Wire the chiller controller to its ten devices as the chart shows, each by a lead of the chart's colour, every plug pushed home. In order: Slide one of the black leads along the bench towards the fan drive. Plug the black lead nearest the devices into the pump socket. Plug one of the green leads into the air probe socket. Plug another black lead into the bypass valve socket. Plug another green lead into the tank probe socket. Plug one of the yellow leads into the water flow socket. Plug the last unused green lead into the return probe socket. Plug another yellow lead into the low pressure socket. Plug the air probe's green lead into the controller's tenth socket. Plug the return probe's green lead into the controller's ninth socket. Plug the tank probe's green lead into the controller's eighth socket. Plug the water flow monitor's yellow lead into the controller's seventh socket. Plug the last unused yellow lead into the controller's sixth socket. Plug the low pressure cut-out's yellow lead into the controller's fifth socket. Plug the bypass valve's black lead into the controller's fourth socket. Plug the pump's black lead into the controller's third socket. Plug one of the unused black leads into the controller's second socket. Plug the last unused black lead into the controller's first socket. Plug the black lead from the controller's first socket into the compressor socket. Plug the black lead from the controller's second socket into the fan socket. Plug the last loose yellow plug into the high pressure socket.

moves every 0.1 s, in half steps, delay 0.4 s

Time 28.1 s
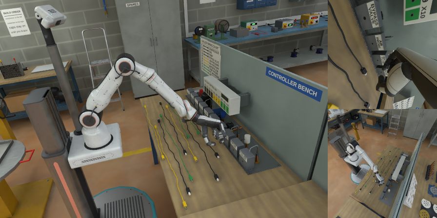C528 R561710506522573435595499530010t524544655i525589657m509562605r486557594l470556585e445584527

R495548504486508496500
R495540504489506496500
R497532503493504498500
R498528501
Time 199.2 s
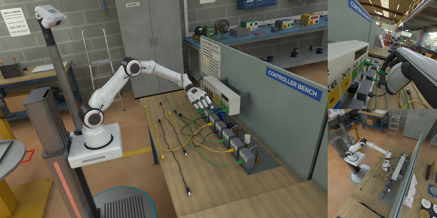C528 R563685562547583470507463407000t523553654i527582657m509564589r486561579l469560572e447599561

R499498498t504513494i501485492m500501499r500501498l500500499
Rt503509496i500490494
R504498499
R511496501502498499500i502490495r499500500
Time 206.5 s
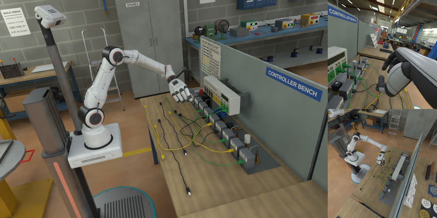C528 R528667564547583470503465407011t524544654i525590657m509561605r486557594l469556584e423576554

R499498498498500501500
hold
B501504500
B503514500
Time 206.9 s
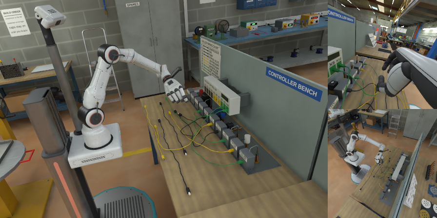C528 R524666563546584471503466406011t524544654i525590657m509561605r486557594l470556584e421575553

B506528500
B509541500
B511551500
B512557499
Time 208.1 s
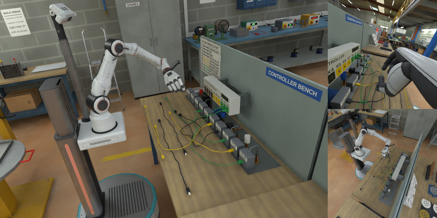C528 R524666608546584470503465407011t524544654i525590657m509561605r486557594l470556584e421575600

hold
hold
hold
hold
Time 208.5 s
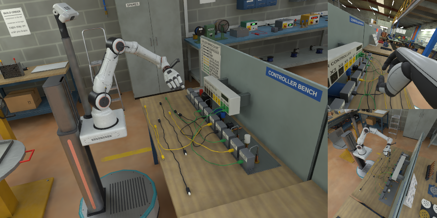C528 R524666614546584470503465406011t524544654i525590657m509561605r486557594l470556584e421575604

hold
R495500504500496500500t500505500i500495500
R492504512499492498500
R486508523500486497500i500495500
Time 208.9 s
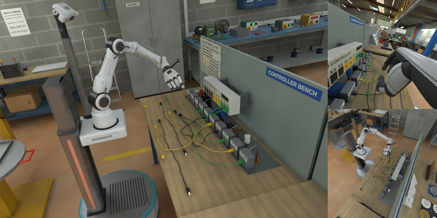C528 R524666614546584470503465406011t524544654i525590657m509561605r486557594l470556584e421575604

R481512536499478496500t501500500i500498499
R474516546499472496500t501505498i501493497m500500497r500501497l500500498
R472520553499466496500t500501500i500499500m500501500r500501500l500500501
R471520558502464496500t500503499i501495499m500500499r500500499l500500499
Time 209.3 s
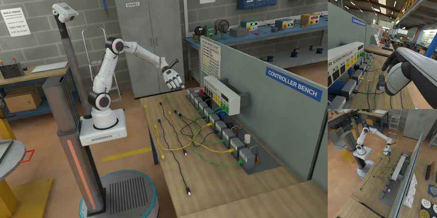C528 R523668617548583472508464407004t524548654i525586657m509561605r486557594l470556584e419574604

R470522560503464497500t499498501i499502501m500500502r500500502l500500501
R472520562504462499500
R470522563504462499500
R470522563506462500500
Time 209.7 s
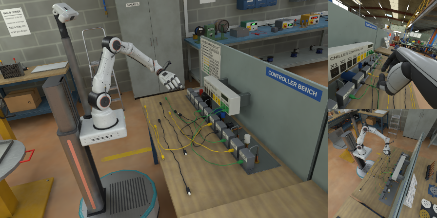C528 R518672630556581484529463412000t525551654i526582656m509562604r486558593l470556584e413572605

R470522563507462502500
R472522565507464502500
R471524568508462503500
R473524569507462505500
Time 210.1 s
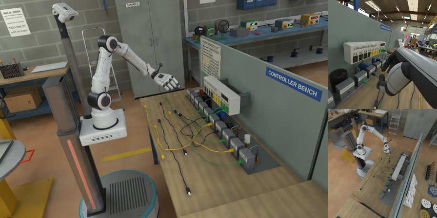C528 R512677645559581501551464422002t524549654i525583656m509561605r486557594l470556584e408570605

R473522566507464505500
R472522572508464506500
R471524573508464509500
R472524575506464510500
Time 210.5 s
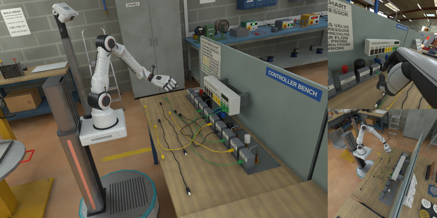C528 R506683661554582520571467438002t524549654i525583656m509561605r486557594l470556584e406569605

R472526577506464510500
R474528576506464510500
R475534575505464512500
R477542571502464514500
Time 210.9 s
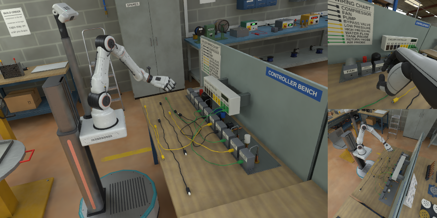C528 R499689679542583536587474458002t524549654i525583656m509561605r486557594l470556584e405570606

R480554565500464516500
R483564557497466518500
R488572550495470518500
R492568539495474515500
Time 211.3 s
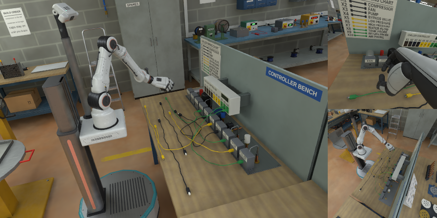C528 R493697697524586546597482482002t524549654i525584656m509561605r486557594l470556584e409573611

R495562528496480514500
R499542517498486510500
R499524508500492506500
R500506503
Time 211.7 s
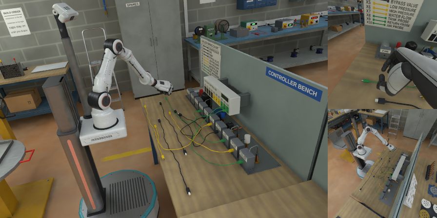C528 R489713708503589545600494505002t524549654i525584656m509561605r486557594l470556584e416580618

hold
hold
R500498497
R500500500t501499500i500502500
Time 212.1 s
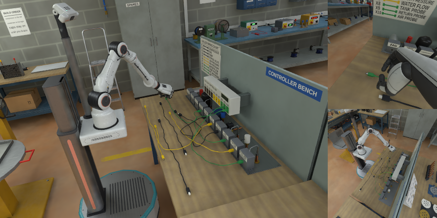C528 R488720711495590543599500512002t524549654i525584656m509561605r486557594l470556584e420584621

R498500507500498500500
R497500518t500499500
R496502532
R497506545502498499500
R496512544
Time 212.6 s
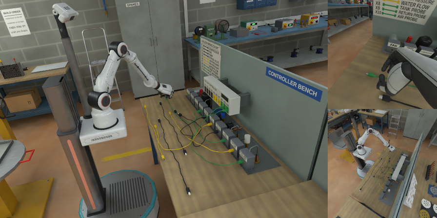C528 R488720711495590543599500512003t524549654i525584656m509561605r486557594l470556584e420585622

R495518531
R498520515
R500522506
R498524501
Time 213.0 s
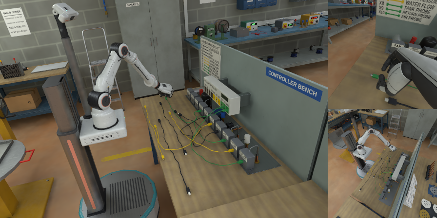C528 R488722720494590543599500514004t524548654i526585656m509561605r486557594l470556584e421589626

R499524498
R497522497
R499518498
hold
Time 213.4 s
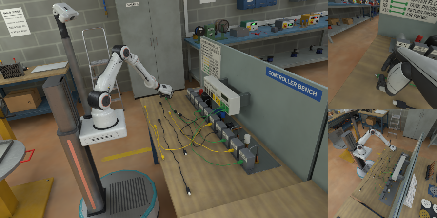C528 R487727723494590543599500514004t524548654i526585656m509561605r486557594l470556584e422593630

hold
hold
hold
hold
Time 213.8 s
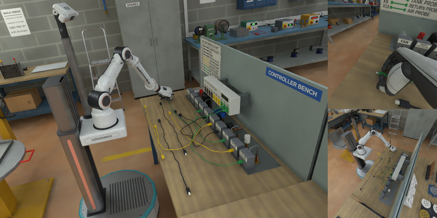C528 R487732723494590544599500514004t524548654i526585656m509561605r486557594l470556584e423595631

hold
R499500498
R499504498
R499504498
R500502497t500503500i500498500
Rt500505501i500496501
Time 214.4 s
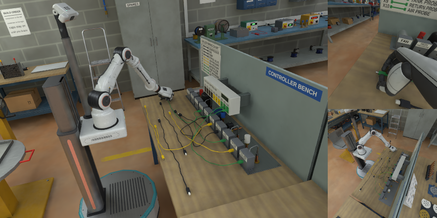C528 R487732723494590544599499514004t524548654i526585656m509561605r486557594l470556584e423596632

hold
R497504497t500499500i499500500
R497504497t500505497i501494496m500500498r500500498l501500499
Rt501513493i503487492m500500496r500500496l501500496
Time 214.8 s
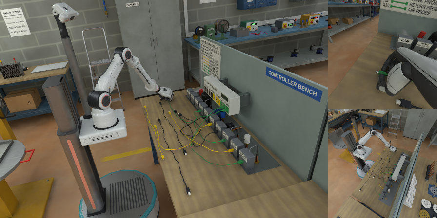C528 R487733723494590544599499514002t525549654i526584656m509561605r486557594l470556584e423596632

Rt502519491i504482490m500500495r500500496
Rm500500495r500500496l501501496
Ri502483491m500500495r500500496l501501496
Ri501482491m500500496r500500496
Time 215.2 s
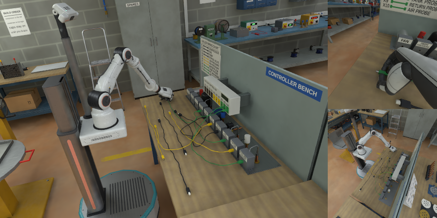C528 R487733723494590544599499514000t525551654i526582656m509561604r486557593l470556584e423596632

Rt502518491m500500496r500501496l500501497
R499496498m500500496r499501496l500501497
R499490498t502519490m500500496r499501496l500501497
R499480498t502518491i494485491m500500496r499501496l500501497
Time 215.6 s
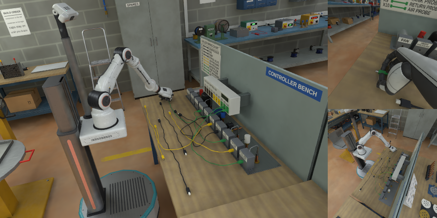C528 R487733723494590544599499514000t525552654i527582656m509562597r486557587l470557578e423596632

R500464494t503513493i493489493m500501496r500501496l500501497
R499450490500502497500t503509496i494493496l500501497
R501438483502506496500t504510495i499491495m500502498r500502498l500501498
R505426475503508495500t502509496i500492496m500502499
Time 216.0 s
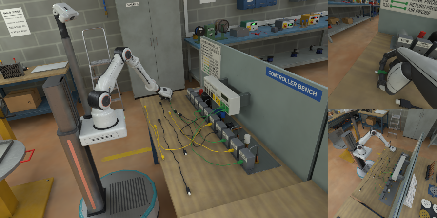C528 R487732723494590544599500514000t525552654i535580656m509562593r486558583l470558575e423596632

R509414465505510490500t502511494i501490495r499502499
R511406458506512489500t502513493i502488494r499502500l500500501
R512404453506516489500t503516492i503487493
R514408446506518489500t503518491i503485492
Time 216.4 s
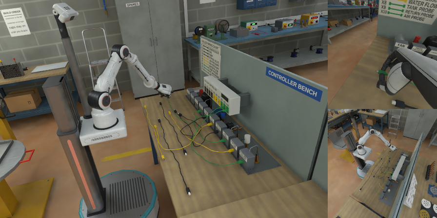C528 R488721721498589545599497511000t525552654i526581656m509563589r486559579l469560571e419587625

R519418433504520489500t503519490i503483491
R527432421502522490500
R530452410499524493500
R535470403496524493500
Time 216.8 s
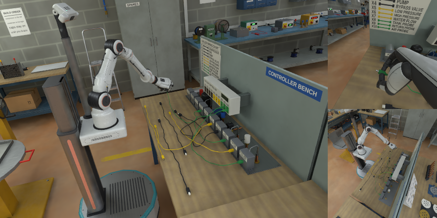C528 R491700712510587549599489500000t525552654i526581656m509564588r485561579l468560572e411575613

R535482400495526494500
R537488399495528497500
R538490398495528497500
R538492398493528495500
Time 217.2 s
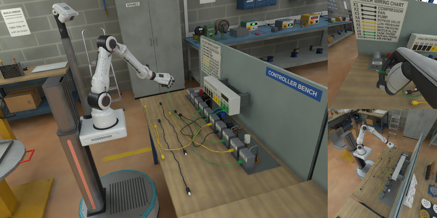C528 R497687695524585548597482483000t525552654i526581656m509564588r485561579l468560572e407569603

R537492399493528495500
R537492399493530495500
R538490398492530497500
R538490398492530497500
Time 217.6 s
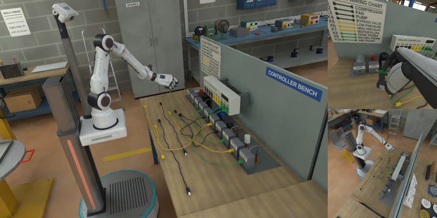C528 R506684673535585539591479466000t525552654i526581656m509564588r485561579l468560572e405566597

R538490398492532497500
R538490401495532497500
R539490399495532497500
R541490398492534497500
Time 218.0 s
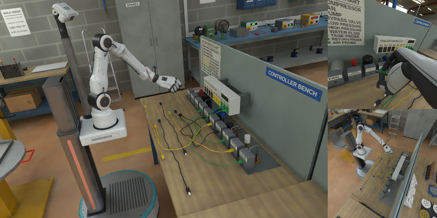C528 R514683650544586527582475449000t525552654i526581656m509564588r485561579l468560572e406565593

R539490399492534497500
R539490402493534498500
R539490399493534498500
R539490399493534498500
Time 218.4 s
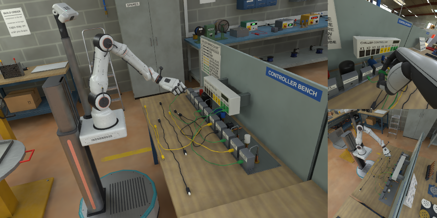C528 R523681628550586514568472432000t525552654i526581656m509564588r485561579l468560572e408566591

R539490399495536497500
R544490401496536498500
R549496407496534498500
R558500412496534498500
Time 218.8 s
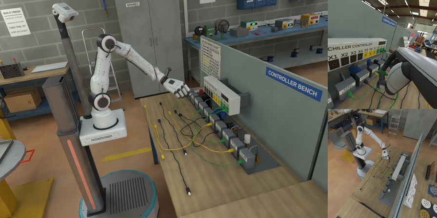C528 R531679606552586498550468419000t525552654i526581656m509564588r485561579l468560572e414567590

R567508428496532498500
R572516445496528498500
R571522462496524495500
R564522473498518494500
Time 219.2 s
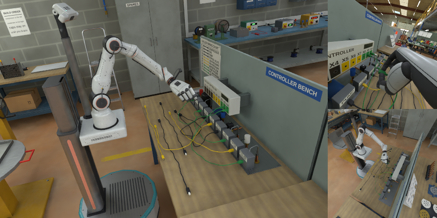C528 R541678585550585484528466410000t525552654i526581656m509564588r485561579l468560572e425572590

R548516482499512496500
R530508489500508497500
R513502497
R503500497
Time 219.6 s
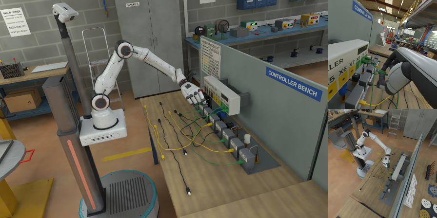C528 R555681574546585474512465407000t525552654i526581656m509564588r485561579l468560572e437580592

Rt503518491i503485492
Rt502514493i502489495m500500499r500501499l501500499
Rt501509495i501493497r500501498
Rt501508496i501494497r500500499
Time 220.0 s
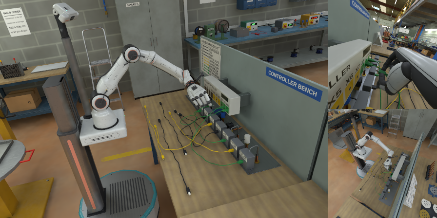C528 R562684572546584471505465407000t525552654i526581656m509564588r485561579l468560572e444587593

R503498500498498501500m500500501
R511498501498494504500l501500501
R521500503498492510500
R530502503496490514500
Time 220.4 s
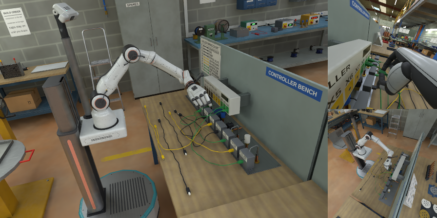C528 R562684572546584471505465407000t525552654i526581656m509564587r485562578l468560571e444587593

R532502506498490513500
R529502506499492508500t502510496i501492497
R525498505500494503500t502512494i502490495
R522498504498496501500t502514493i502488494
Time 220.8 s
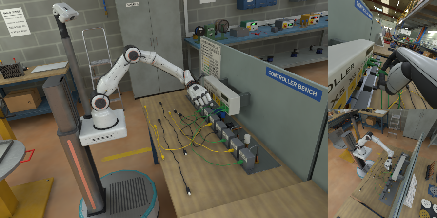C528 R565684572543586471511463408000t525552654i526582656m509564588r486562579l469560572e447589593

R518498503t502513494i502489495
R513498502t502508496i501493497m500500499
R506498500t502509495i501492497
R504496502t502508496i501493497m500499500
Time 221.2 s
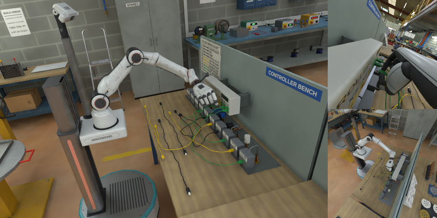C528 R572685574539588472518463409000t525552654i526582656m509564588r486562579l469560572e450593593

R503498500m500500501
R503498500502502499500
R506498500t502511495i502491496
R506498500500502500500t502513494i502489495
